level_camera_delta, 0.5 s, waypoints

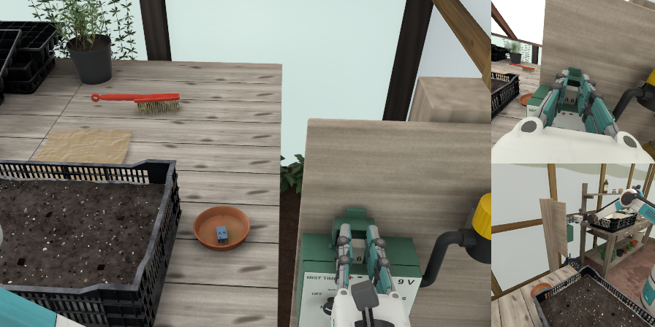R 156 510 460, 8 -1 100, 100 0 -8, 24. Camera 928, 0 62 79, 100 1 0

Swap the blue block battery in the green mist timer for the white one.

R500518502498500500476
